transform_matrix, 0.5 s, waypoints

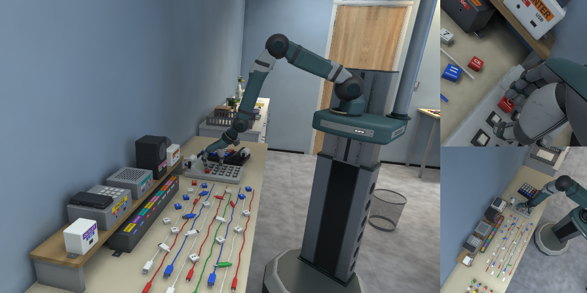R 415 -416 864, 0 0 -100, 63 -78 0, 38, tips 15 21 124, 24 73 125, 6 74 126. Base. Camera 1252 451 1373, -67 -67 -32, -71 70 5
matrix: 0.779 0.627 0.000 0.415 0.627 -0.779 0.002 -0.416 0.002 -0.002 -1.000 0.864; gripper: 0.038; thumb: 0.015 0.021 0.124; index: 0.024 0.073 0.125; middle: 0.006 0.074 0.126
base: 0.000 0.000 0.000

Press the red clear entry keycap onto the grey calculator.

matrix: 0.742 0.671 -0.001 0.434 0.671 -0.742 -0.005 -0.389 -0.004 0.003 -1.000 0.895; gripper: 0.048; thumb: 0.015 0.015 0.124; index: 0.024 0.078 0.125; middle: 0.006 0.079 0.126
